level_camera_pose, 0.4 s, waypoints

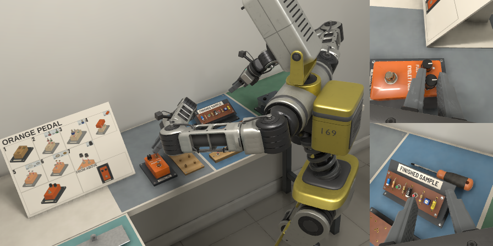R 102 823 1552, -67 68 30, 42 0 91, 40. L -237 893 1260, -69 71 -16, -22 0 97, 16. Base. Camera 982, -7 53 84, 99 14 0
R525706638433568530542500591040 L441723565431571484478500597016 B500500500

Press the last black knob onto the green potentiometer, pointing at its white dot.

L441726565431571484478500597000
